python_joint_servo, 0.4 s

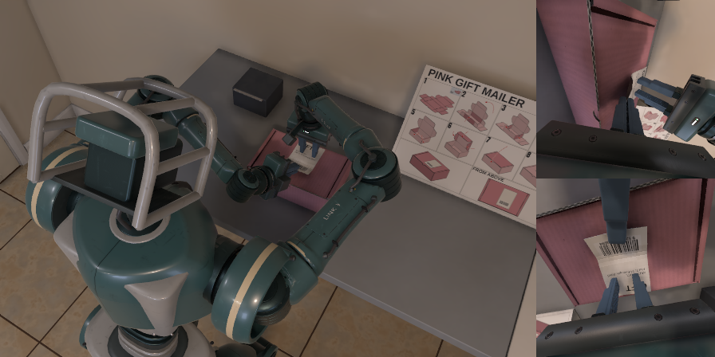R joints 101 18 -109 76 -79 74 53, 549 -75 952, 8 1 -100, -4 100 0, 24. L joints 87 8 -109 113 -161 85 17, 470 -70 955, 85 -20 -49, 48 -10 87, 1. Torso joints 392. Base. Camera -255 -412 1964, 52 30 -80, 50 -87 0
right.servo_j([1.764, 0.307, -1.911, 1.320, -1.381, 1.297, 0.929])
right.gripper.move(0.024)
left.servo_j([1.527, 0.132, -1.904, 1.966, -2.805, 1.481, 0.302])
left.gripper.move(0.001)
torso.move(0.392)
base.move(0.000, 0.000, 0.000)

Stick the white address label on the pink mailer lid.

right.servo_j([1.755, 0.303, -1.918, 1.314, -1.388, 1.291, 0.930])
right.gripper.move(0.025)
left.servo_j([1.530, 0.131, -1.898, 1.962, -2.784, 1.476, 0.289])
left.gripper.move(0.015)
